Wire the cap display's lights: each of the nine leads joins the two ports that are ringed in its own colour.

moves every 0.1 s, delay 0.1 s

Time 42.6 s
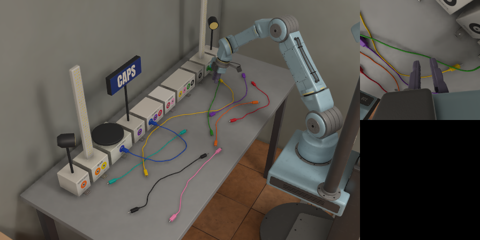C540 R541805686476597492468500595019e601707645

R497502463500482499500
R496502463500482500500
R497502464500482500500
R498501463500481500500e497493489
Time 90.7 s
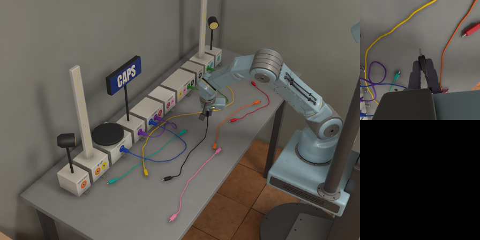C540 R529806632500597524600500501011e572704577

R505499541500481500500
R505499541500481500500
R505500541500482500500
R505499541501482500500
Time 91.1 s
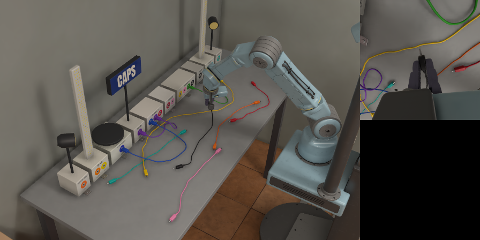C540 R530806648494597523596500526011e574702590

R505500540501481500500
R505500541500481500500
R506500542500481500500
R505500540500481500500
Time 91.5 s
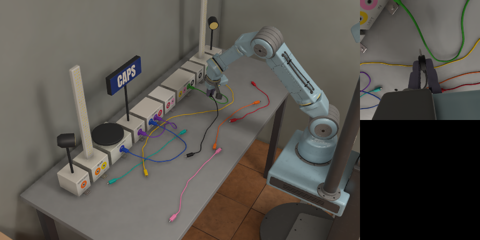C540 R533806666488597521585499552011e579702609

R505500539500481500500
R505500541500482501500
R505501541500482501500
R502505543500484500500
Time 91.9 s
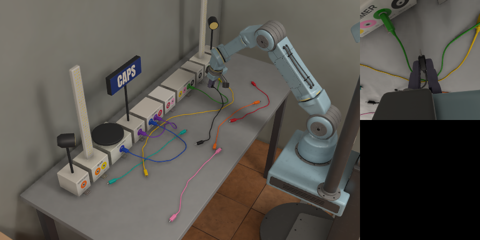C540 R535806683482597516567500574011e585705626

R499510544500488500500
R494514538
R492514530501499500500
R489509520501500500500
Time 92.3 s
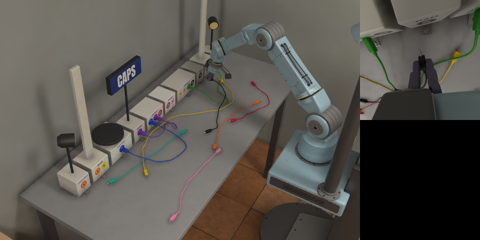C540 R534811703480597512553501585011e586718644

R490504512
R494501505
hold
hold
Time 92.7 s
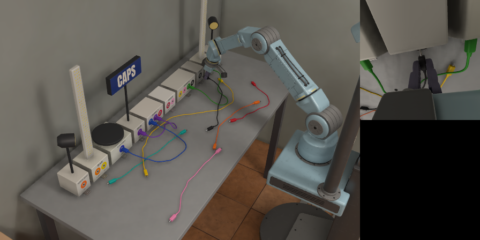C540 R530813708480597513552500585011e584721646

hold
R500500500
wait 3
R499500501
R497500503
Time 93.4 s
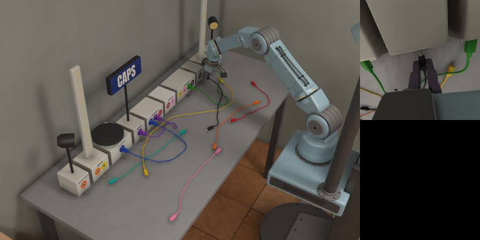C540 R530813708480597513553500585011e584722646

R496500503
R496500502
R497500502
R497500502
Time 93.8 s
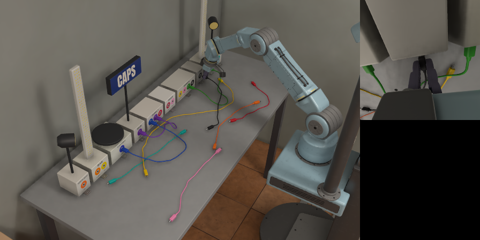C540 R529813709480597513553500585011e583723646

R497500502
R496500502
R495500503
R495500503
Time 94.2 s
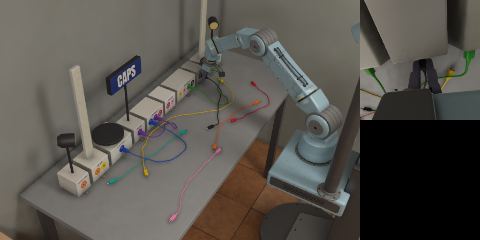C540 R528813710480597513553500585011e582724647

R495500503
R494500504
R493500504
R492500505
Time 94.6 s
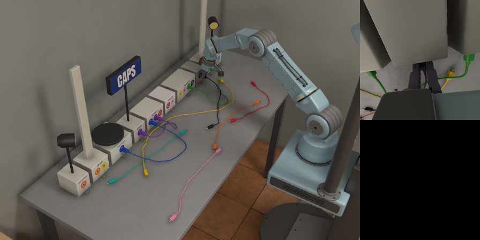C540 R527813710481597512553500585011e582726647

R492500505
R493500505
R493500504
hold
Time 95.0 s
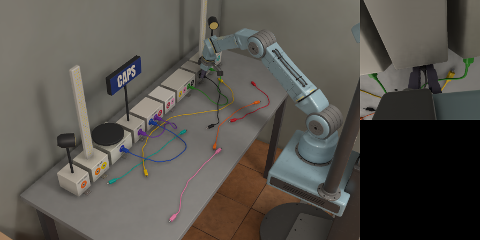C540 R526813711481597512553500585011e581727647

hold
R497500502501500501500
R500500500500500500500
R501500499
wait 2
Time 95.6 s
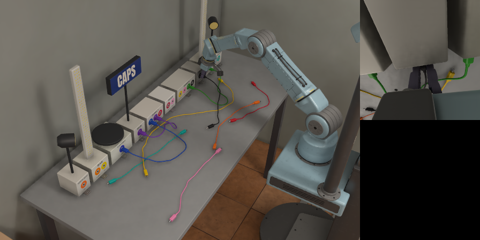C540 R526813711481597512553500585011e582726647

R500500500500500500500
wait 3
R500500500500500500510
R500500500500500500507
hold
hold
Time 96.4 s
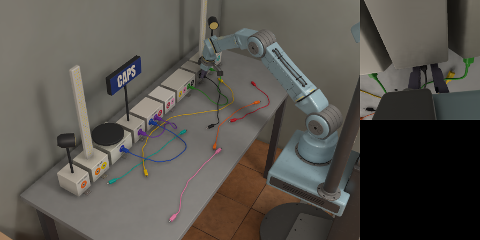C540 R526813710481597512553500585019e582726647

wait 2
R504492497500499500500
R508485493500496500500
R512480487500491500500
R515483481500487500500
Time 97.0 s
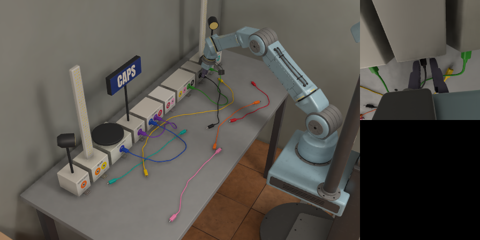C540 R528810709480597512551500586019e583723646

R513488470500484500500
R509494460500483500500
R504499452500482500500
R502501450500483500500
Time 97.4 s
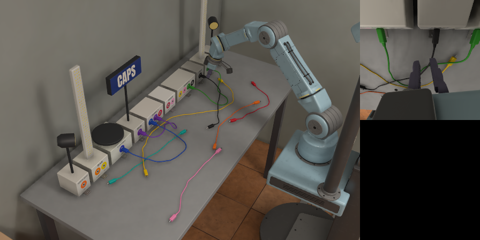C540 R534804694478597506527500596019e592709640

R500503449500483500500
R500503448500483500500
R501503448500483500500
R501503448500483500500
